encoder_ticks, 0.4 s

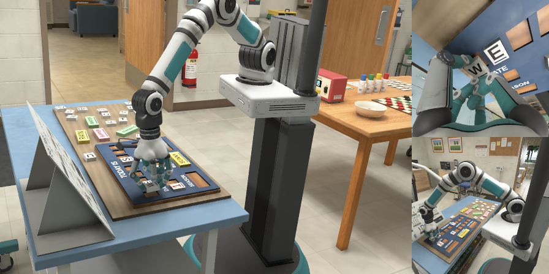R joints -35 50 86 9 46 -160, 534 362 64, -9 7 -99, -99 -15 8, 35, tips 0 -37 146, -20 7 93, 11 17 149, -12 16 148, 13 4 122. Torso joints 698. Base. Camera 806 1489 684, -33 -87 -37, -94 33 7
1654,2618,3031,2150,2570,225,35,0,-37,146,-20,7,93,11,17,149,-12,16,148,13,4,122,698,0,0,2048

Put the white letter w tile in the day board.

1656,2645,3006,2152,2585,218,21,0,-28,144,-20,7,93,9,11,146,-9,9,144,14,5,121,698,0,0,2048
